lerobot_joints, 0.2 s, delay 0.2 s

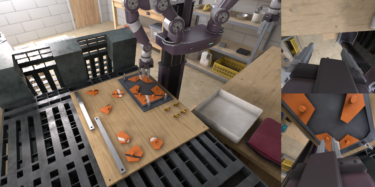R joints 101 38 33 134 0 -26 -81, 28 -363 980, 0 0 -100, -33 -94 0, 23. L joints 64 28 -12 122 0 42 -64, 219 508 1206, 0 0 -100, 0 -100 0, 94. Torso joints 897. Base. Camera 918 -840 1672, -68 33 -65, 45 89 -1
{"right_j1.pos": 101.3, "right_j2.pos": 38.4, "right_j3.pos": 32.8, "right_j4.pos": 134.5, "right_j5.pos": -0.5, "right_j6.pos": -25.8, "right_j7.pos": -81.3, "right_grip.pos": 24, "left_j1.pos": 63.9, "left_j2.pos": 27.7, "left_j3.pos": -12.2, "left_j4.pos": 122.1, "left_j5.pos": -0.1, "left_j6.pos": 42.4, "left_j7.pos": -63.8, "left_grip.pos": 100, "t1.pos": 897.3, "forward.pos": 0.0, "left.pos": 0.0, "turn_left.pos": 0.0}

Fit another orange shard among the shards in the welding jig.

{"right_j1.pos": 91.2, "right_j2.pos": 37.8, "right_j3.pos": 24.7, "right_j4.pos": 128.1, "right_j5.pos": -0.2, "right_j6.pos": -10.8, "right_j7.pos": -70.2, "right_grip.pos": 24, "left_j1.pos": 63.9, "left_j2.pos": 27.6, "left_j3.pos": -12.2, "left_j4.pos": 122.2, "left_j5.pos": 0.0, "left_j6.pos": 42.4, "left_j7.pos": -63.9, "left_grip.pos": 100, "t1.pos": 897.2, "forward.pos": 0.0, "left.pos": 0.0, "turn_left.pos": 0.0}
